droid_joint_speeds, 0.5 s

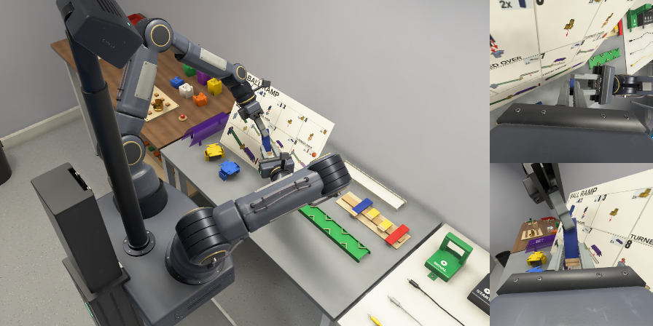R joints 12 70 16 102 107 53 -5, 520 70 949, 42 91 -3, 91 -42 -1, 27. L joints 4 39 3 93 19 42 144, 534 104 989, 13 -56 -82, -37 -79 49, 7. Torso joints 577. Base. Camera -272 -768 2015, 45 55 -70, 77 -64 -1

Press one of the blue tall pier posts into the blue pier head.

[0.10, -0.09, -0.05, 0.12, -0.05, 0.04, 0.00, 0.67, 0.01, 0.00, 0.01, 0.01, 0.00, -0.01, -0.03, 1.00, 0.000, 0.000, 0.000, 0.000]
